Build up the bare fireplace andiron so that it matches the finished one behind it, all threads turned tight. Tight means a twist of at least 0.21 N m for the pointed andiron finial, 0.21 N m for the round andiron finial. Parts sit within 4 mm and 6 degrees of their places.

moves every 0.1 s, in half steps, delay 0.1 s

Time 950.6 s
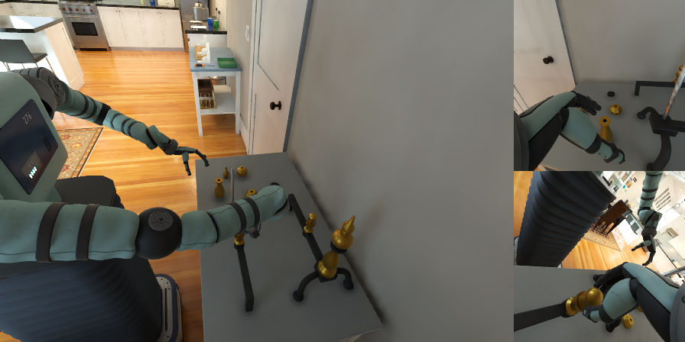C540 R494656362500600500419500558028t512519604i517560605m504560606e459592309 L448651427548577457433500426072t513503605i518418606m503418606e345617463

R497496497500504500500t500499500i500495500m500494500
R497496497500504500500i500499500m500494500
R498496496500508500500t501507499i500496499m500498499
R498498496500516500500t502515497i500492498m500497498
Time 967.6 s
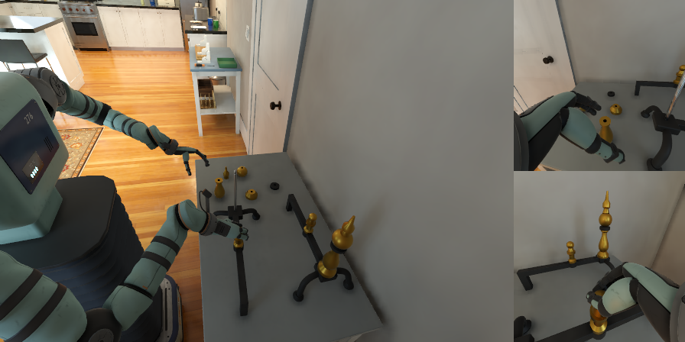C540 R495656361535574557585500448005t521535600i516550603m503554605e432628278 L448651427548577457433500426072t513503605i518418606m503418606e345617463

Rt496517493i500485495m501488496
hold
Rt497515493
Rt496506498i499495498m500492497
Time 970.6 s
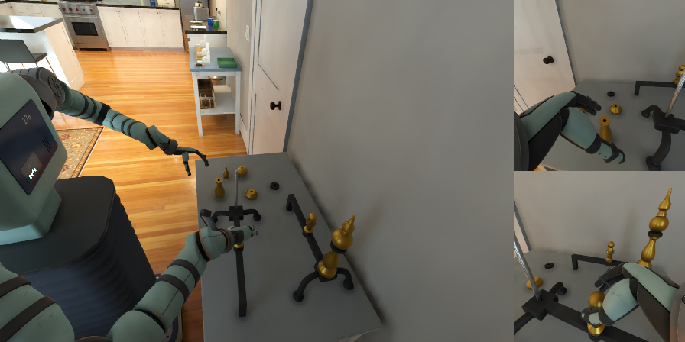C540 R494656360492574566599500513041t513512604i518566605m503566605e448604261 L448651427548577457433500426072t513503605i518418606m503418606e345617463

R494498488
R497498495
hold
hold
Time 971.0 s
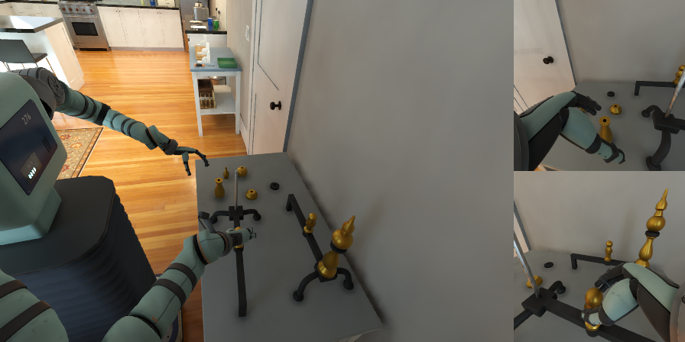C540 R494656358492574566599500513041t513512604i518566605m503566605e447604260 L448651427548577457433500426072t513503605i518418606m503418606e345617463

Rt500503500i500497500m500497500
Rt500505500i500495500m500495500
Ri500495500m500495500
Rt500504500i500495500m500495500
Rt500504500i500495500m500495500
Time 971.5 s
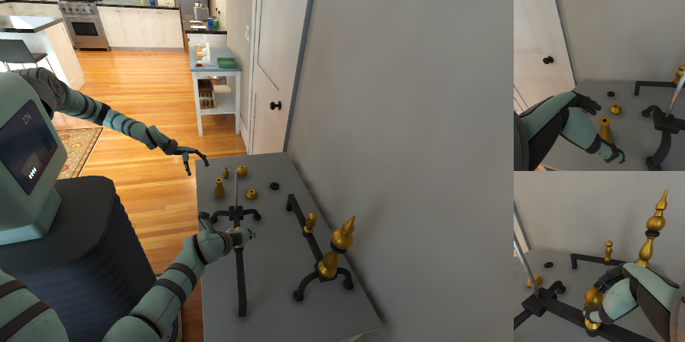C540 R494656358492574566599500513031t513517604i518560605m503560605e447604260 L448651427548577457433500426072t513503605i518418606m503418606e345617463

Ri500495500m500495500
Rt500504500i501500500m500495500
R497496500500502500500t500499500i500501500m500495500
Rm500495500
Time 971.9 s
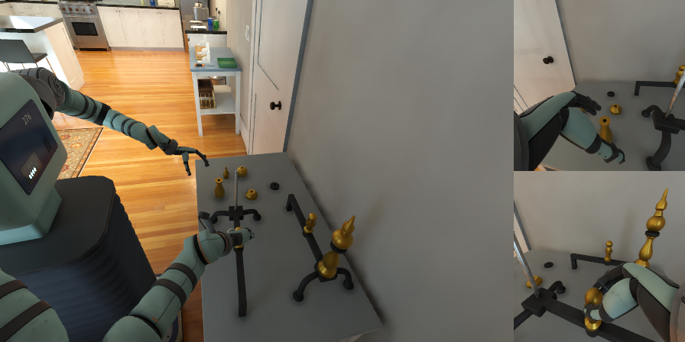C540 R494656358492574566599500512026t513519604i518559606m503555605e447604260 L448651427548577457433500426072t513503605i518418606m503418606e345617463

R497496500500502500500t500505499i499496499m500499499
R496498499500510500500t501513497i499491498m500497498
R494498501500520500500t501515497i500490498m500496498
R494496501500530500500t502516496i500489497m500494498
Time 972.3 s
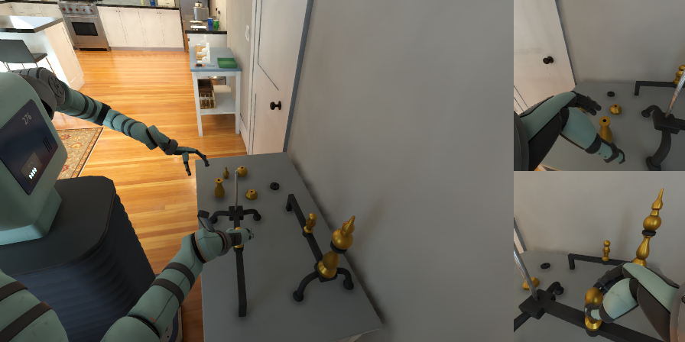C540 R494656358497575567600500504022t512521604i518557605m503554605e445608260 L448651427548577457433500426072t513503605i518418606m503418606e345617463

R493498499500536500500t503519495i499487496m501493497
R494498501500536500500t504521493i499485495m501491496
R496498499500534500500t505523492i499483494m501490496e479538526
R497496497500522500500t507525490i499482493m500489495
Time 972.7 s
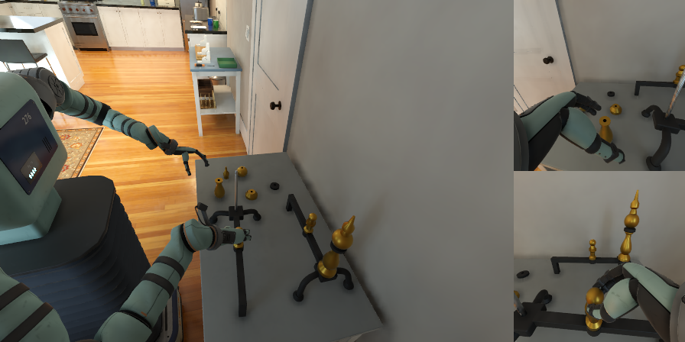C540 R493656358514575565598500479020t509523603i519556605m504555605e439618265 L448651427548577457433500426072t513503605i518418606m503418606e345617463

Rt508526490i498481493m500488495
R498496496t509525490
Rt510525490
R498496496500504500500
R497496497500518500500
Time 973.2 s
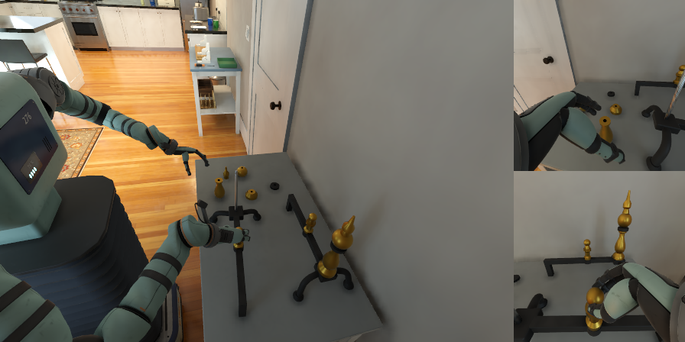C540 R493656358516575565597500476019t509524603i519556605m503555605e438618265 L448651427548577457433500426072t513503605i518418606m503418606e345617463

R495496496500530500500
R495496496500522500500t512525490
hold
R498496496500504500500
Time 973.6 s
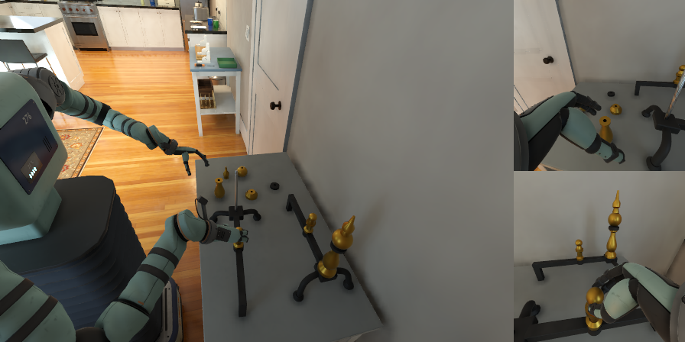C540 R493656358525575562593500462019t508524603i520556605m503555606e435623270 L448651427548577457433500426072t513503605i518418606m503418606e345617463

Rt513525490i497480492
hold
Rt511519494i498485495m500490496
Rt504507499i499495499m500497499
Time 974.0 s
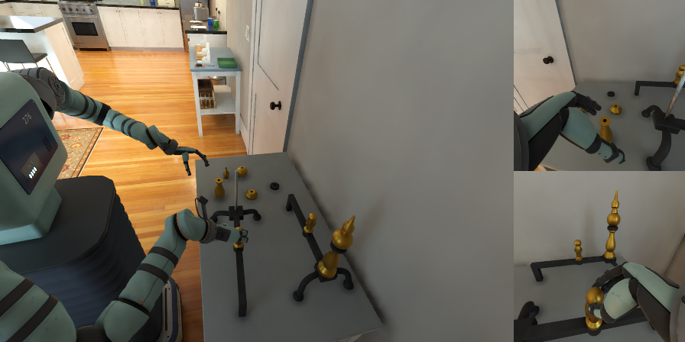C540 R493656358525575561592500462019t508524603i520557605m503555606e435624270 L448651427548577457433500426072t513503605i518418606m503418606e345617463

R498496496500500500500t500499500i500501500m500501500
Rt500499500i500501500
Rt500499500i500502500m500502500
Rt500498500i500502500m500502500
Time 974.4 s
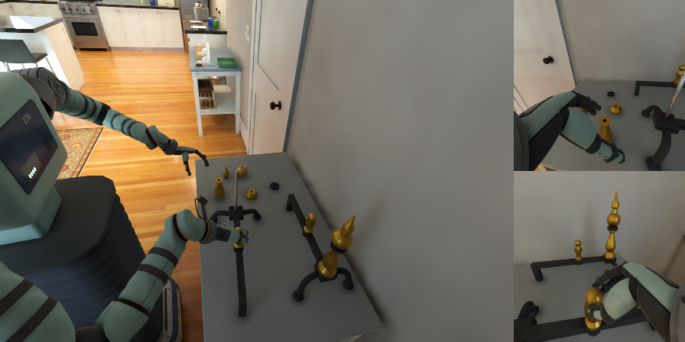C540 R493656358525575561592500462024t508522603i520559606m503557606e435624270 L448651427548577457433500426072t513503605i518418606m503418606e345617463

R498498499500498500500t501495500i500505500m500507500
R501498498501488498500t503491501i499507500m500509500
R503498497501478498500t504493501i498505500
R501496498500472500500e525462472
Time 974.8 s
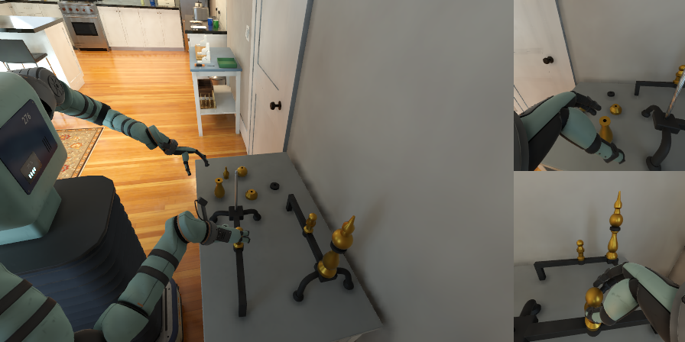C540 R493656358522574563595500467036t510516604i520565606m503564606e436623269 L448651427548577457433500426072t513503605i518418606m503418606e345617463

R501496498500470500500
R503498497502470501500t501499500
R501498498502470501500
R501496498500470500500m501500499
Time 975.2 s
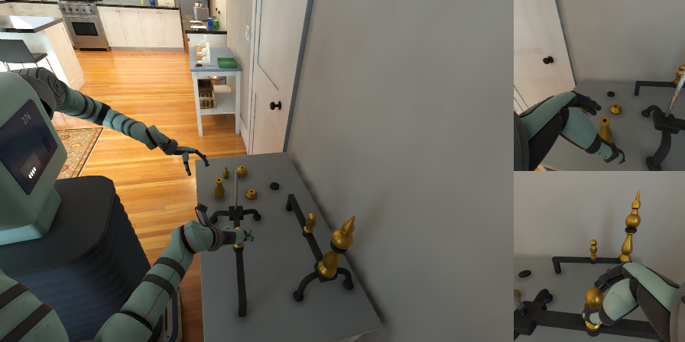C540 R494656358505574567600500492040t512513604i518566606m503566606e442613262 L448651427548577457433500426072t513503605i518418606m503418606e345617463

R501496498500470500500
R501496498500474500500
R501496496500480500500
R500496497
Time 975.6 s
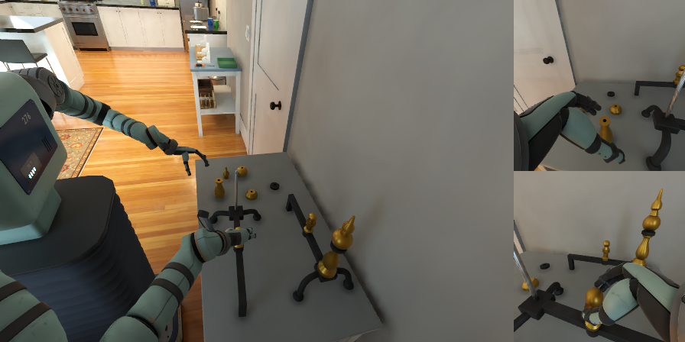C540 R494656358492574566599500512041t512513604i518566606m504566605e446605260 L448651427548577457433500426072t513503605i518418606m503418606e345617463

hold
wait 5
R500498500t501505500i500494499m500496500
R502498501
R500496500i500495500m500496500
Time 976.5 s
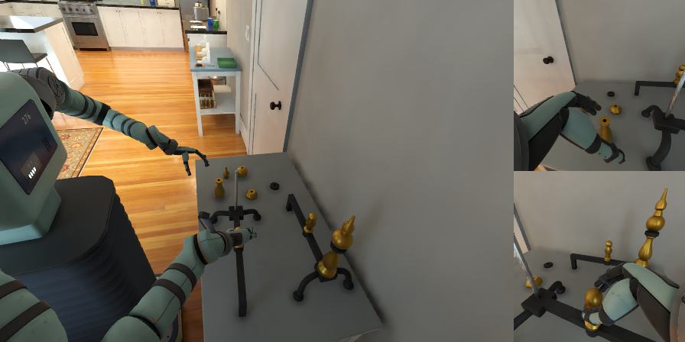C540 R494656358492574566599500512039t512514604i518564605m504565605e447605260 L448651427548577457433500426072t513503605i518418606m503418606e345617463

Rt500504500i500496500m500496500
Rt500504500i500496500m500496500
Rt500499500i500495500m500496500
Ri500496500m500496500
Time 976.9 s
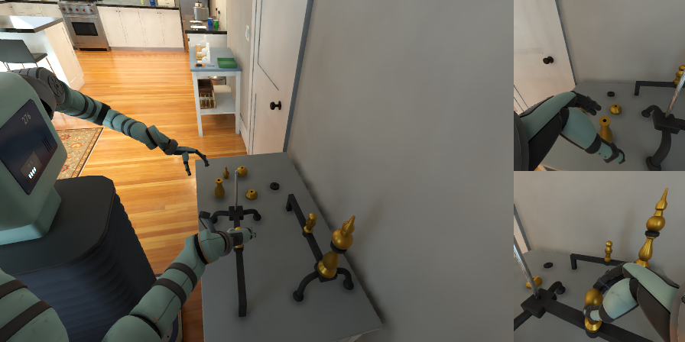C540 R494656358492574566599500512028t513518605i518557605m504559605e447605260 L448651427548577457433500426072t513503605i518418606m503418606e345617463

Ri500501500m500496500
R498498499m500496500
R498498499500502500500m500496500
R496498499500512500500m500496500
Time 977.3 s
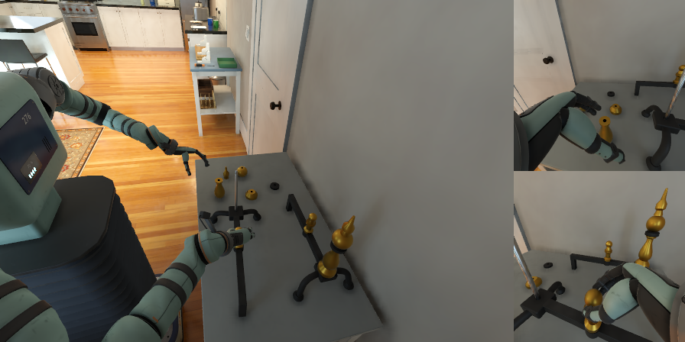C540 R494656358492574566599500512027t513516604i518557605m504554605e447605260 L448651427548577457433500426072t513503605i518418606m503418606e345617463

R496496499500522500500m500496500
R496496499500528500500t500506499i499497499m500499499e481536511
R494496501500534500500t501518496i499490497m500496497
R493496502500538500500t503528491i499483495m500492496
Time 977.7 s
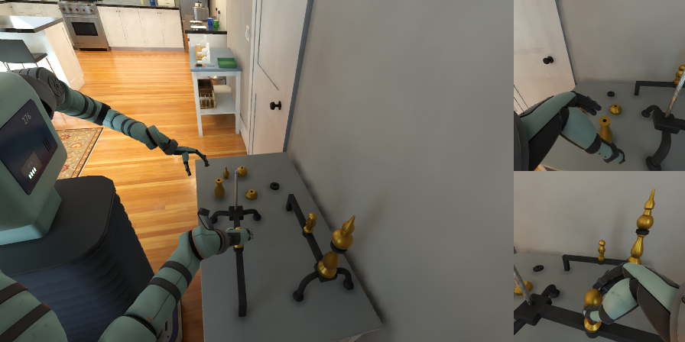C540 R494656358501575567600500498026t513517604i518557605m504553605e443610261 L448651427548577457433500426072t513503605i518418606m503418606e345617463

R494496501500534500500t504530490i499482494m500490496
R496496499498522499500t505526491i499484494
Rt507528490i499482493m500488495
Rt508527490
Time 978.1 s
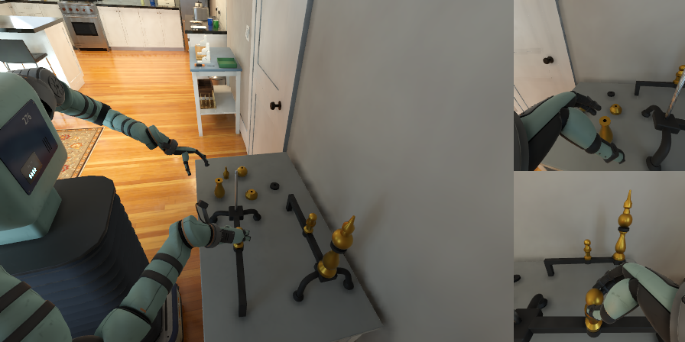C540 R494656358516575564597500475020t509521604i517555605m503553605e438619266 L448651427548577457433500426072t513503605i518418606m503418606e345617463

Rt509527490
R500498497503502500500
R497498497500516500500e490514515
R496498499500530500500
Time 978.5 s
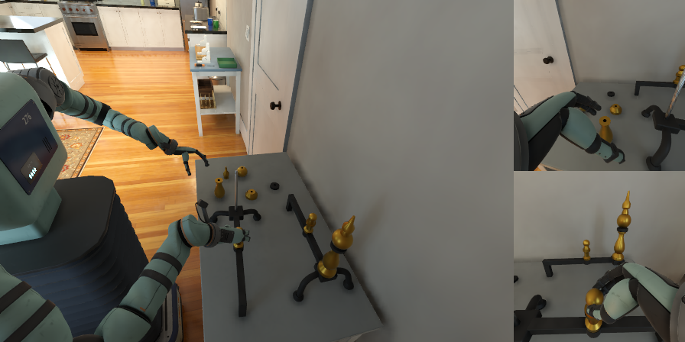C540 R494656358518574564596500473020t509521604i517555605m503552605e437620267 L448651427548577457433500426072t513503605i518418606m503418606e345617463

R497498497500522500500
hold
Rt511527490
hold
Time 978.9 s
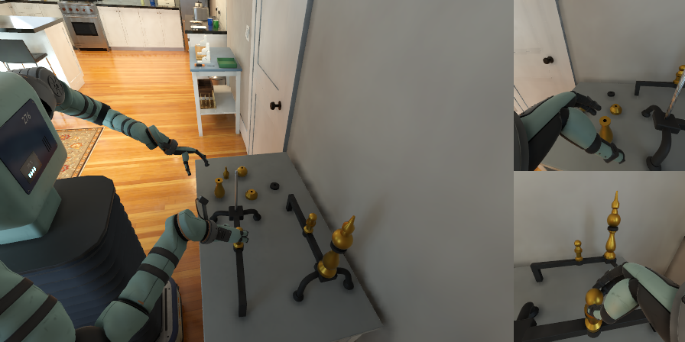C540 R494656358525575562593500462019t508522603i518555605m502552605e435623270 L448651427548577457433500426072t513503605i518418606m503418606e345617463

R498498499500506500500
R497498500500518500500
R496498499500530500500t512527490
R497498500500522500500e487520528
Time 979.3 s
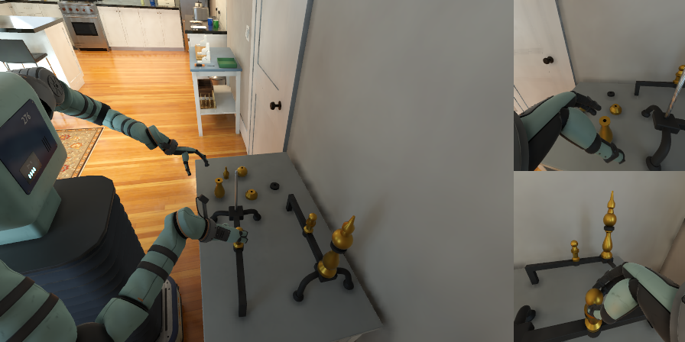C540 R494656358532575558588500452019t508522603i518555605m503552605e432627274 L448651427548577457433500426072t513503605i518418606m503418606e345617463

R498498499500510500500
Rt514527490i499481493
hold
R500496500t511520494i498485495m501492497
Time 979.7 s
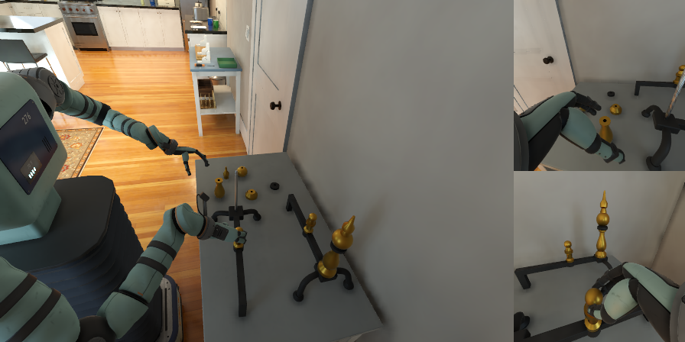C540 R493656358534575557586500449018t508523603i519555605m502552605e432628275 L448651427548577457433500426072t513503605i518418606m503418606e345617463

Rt503507499i498495499m500498499
R500496500500500500500t499499500i499501500m500501500
Rt500499500i499501500m500501500
R498496499500498500500t501499500i500502500m500502500
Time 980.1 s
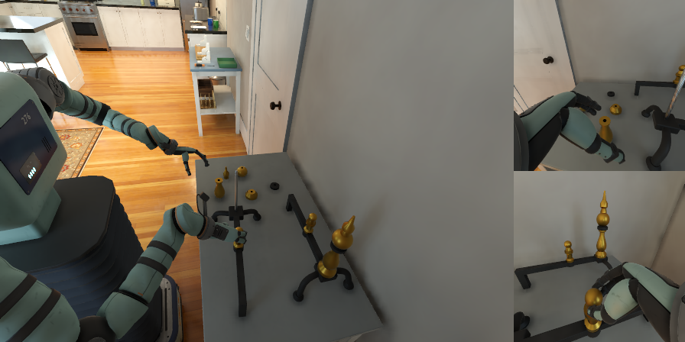C540 R494656358534575557586500449022t506520604i519557605m502553605e432628275 L448651427548577457433500426072t513503605i518418606m503418606e345617463

Rt501498500i500502500m500503500
Rt502495500i500506500m500508500
R498494496502498501500t504489501i499511500m501513500
R497494495t504491501i499508500
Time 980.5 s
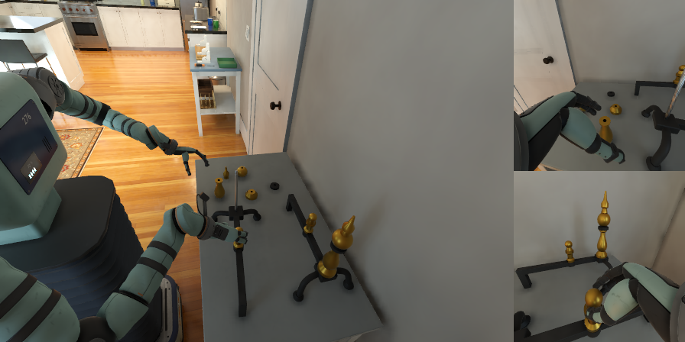C540 R493656358533575558587500450030t508517604i519561606m502559606e432627275 L448651427548577457433500426072t513503605i518418606m503418606e345617463

R489492481t504495501
R482486465t502499500
R479482450498496499500e487488446
R483482438498492499500t501501500e491476431
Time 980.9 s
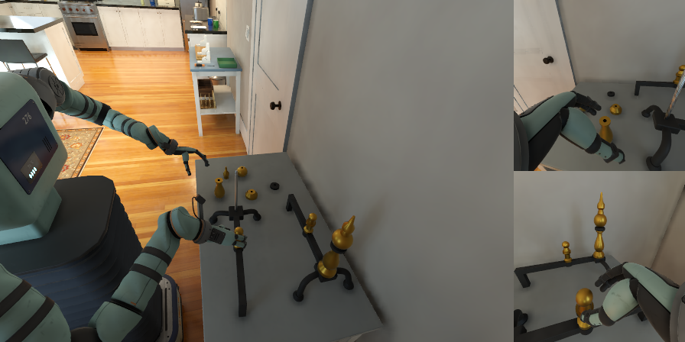C540 R490653351532575558588500452045t512510604i518567606m503568606e430626267 L448651427548577457433500426072t513503605i518418606m503418606e345617463

R498486442500484500500e505458427
R514490454499474502500
R523492462496470502500
R525494466496472502500
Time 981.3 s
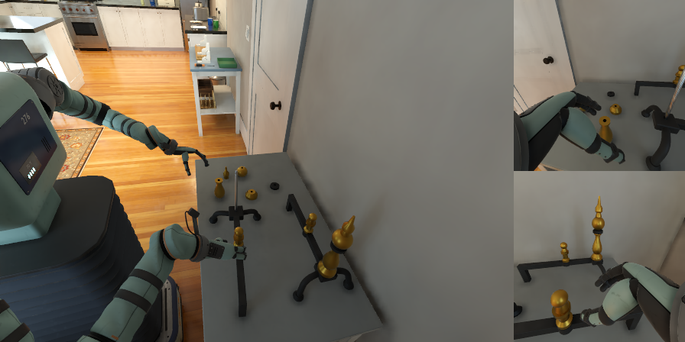C540 R492652340521576561594500467044t513511605i518567606m503568606e433615252 L448651427548577457433500426072t513503605i518418606m503418606e345617463

R520494475499478502500
R512494482500484500500
R506494489
hold
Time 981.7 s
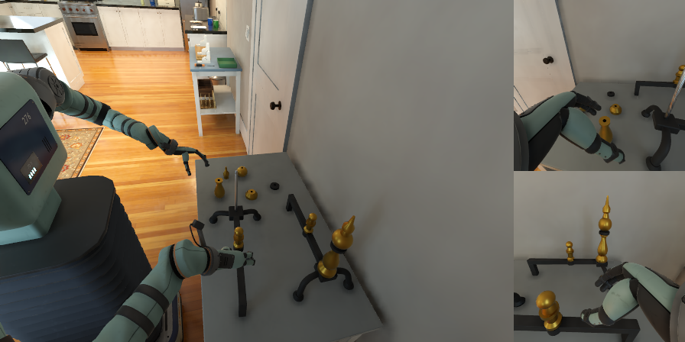C540 R495651337514577563598500479044t513511605i518567606m503568606e435608247 L448651427548577457433500426072t513503605i518418606m503418606e345617463

hold
hold
B500502497
B501509487
B501518474
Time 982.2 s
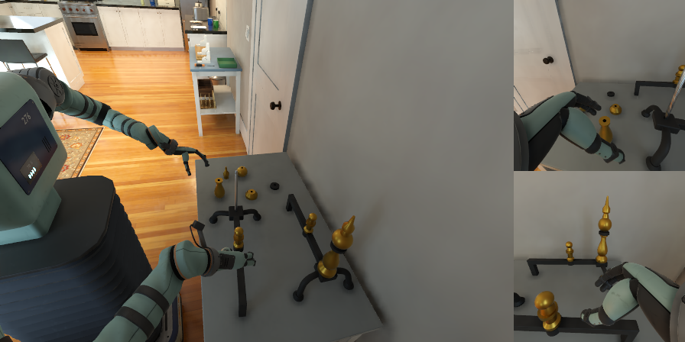C540 R495651336514576563598500478044t513511605i518567606m503568606e433608247 L448651426547577457432500427072t513503605i518418606m503418606e347617465

B502527460
B503535449
B505541440
B506545433
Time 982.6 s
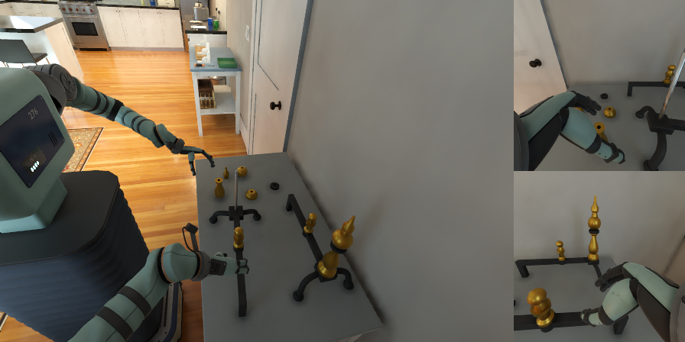C540 R490651331522576561594500465044t513511605i518567606m503568606e415608253 L455651427541577451423500436072t513503605i518418606m503418606e362616481

B506548428
B506549427
B506548429
B505545433
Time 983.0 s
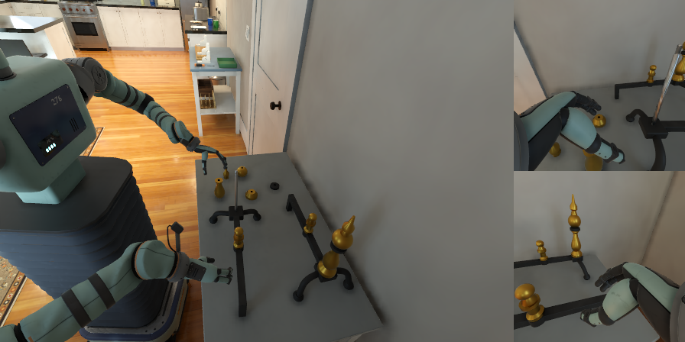C540 R482651326533577555585500448044t513511605i518567606m503568606e396608261 L467651427531577444412500452072t513503605i518418606m503418606e382617494

B504541439
B503535449
B503527460
B502518473
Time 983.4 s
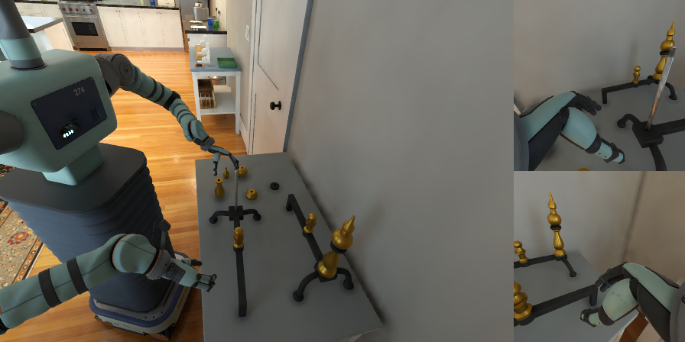C540 R473651322543577548574500433044t513511605i518567606m503568606e376608274 L477651425520576439405500469072t513503605i518418606m503418606e406617506

B501508487
hold
R495498493500500500500
hold
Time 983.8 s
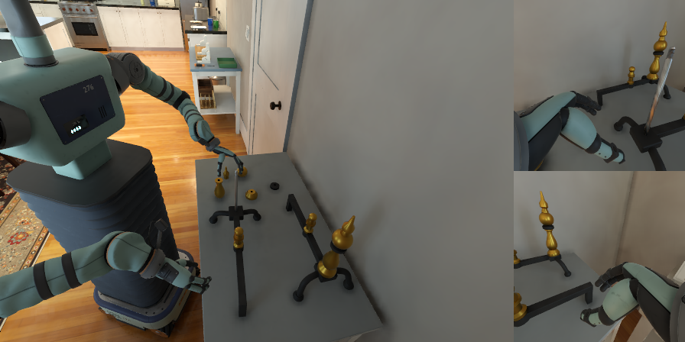C540 R471651321545577546571500429044t513511605i518567606m503568606e371608278 L480651422517577438403500474072t513503605i518418606m503418606e413617508

hold
R499496507
hold
hold
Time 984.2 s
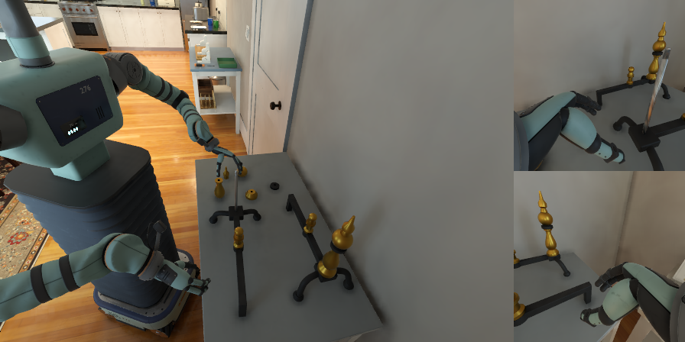C540 R471651321545577545571500429044t513511605i518567606m503568606e372608278 L480651422517577438403500474072t513503605i518418606m503418606e413617509

hold
L509510508507500501500
L522526518516500503500
L534542528523500503500
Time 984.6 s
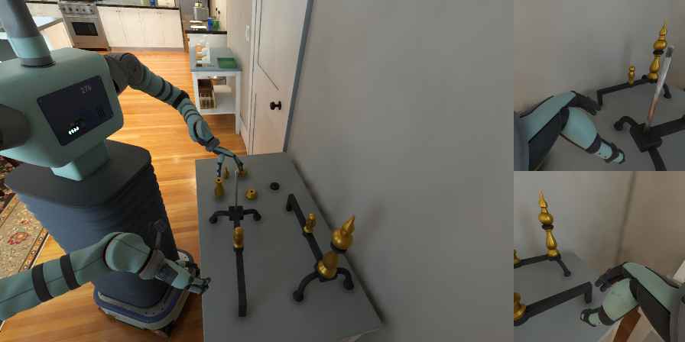C540 R471651321545577545571500429044t513511605i518567606m503568606e372608278 L481653424516579441403501474072t513503605i518418606m503418606e415616508

L545554536529500505500
L550562543533500506500
L552564544536500506500
L550560540535500505500e541498471
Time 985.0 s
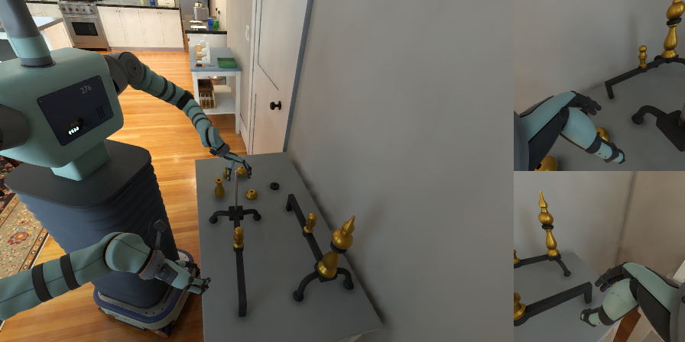C540 R471651321545577545571500429044t513511605i518567606m503568606e372608278 L492667433512591460403502475072t513503605i518418606m503418606e422616504

L544554535532500505500e538498469
L534542528525500504500
L523528519516500503500
L511512512510498500500
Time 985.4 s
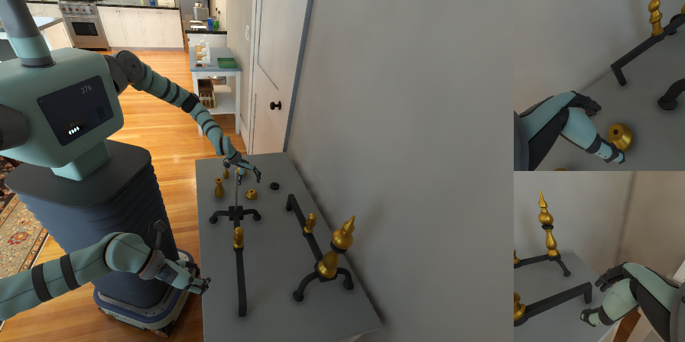C540 R471651321545577545571500429044t513511605i518567606m503568606e372608278 L500678440509597479403504476072t513503605i518418606m503418606e427615499

hold
L497498500500500500500
hold
hold
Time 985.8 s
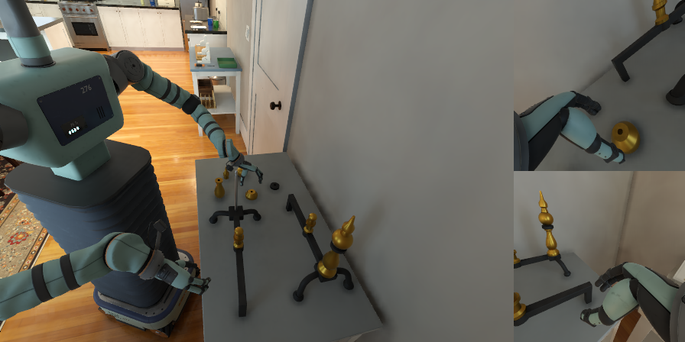C540 R471651321545577545571500429044t513511605i518567606m503568606e372608278 L502680441509598483403504475072t513503605i518418606m503418606e428616498

L501516496
L502536494
L503548493
L503552493
